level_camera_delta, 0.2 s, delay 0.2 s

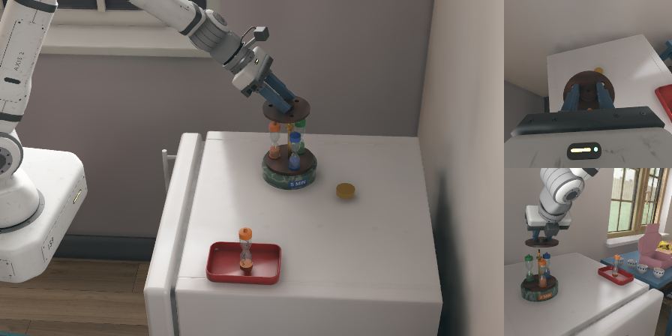R 57 975 1518, 72 66 -19, -25 0 -97, 33. Camera 1174, -1 60 80, 100 2 0

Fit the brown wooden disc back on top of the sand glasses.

R509516507500499500488
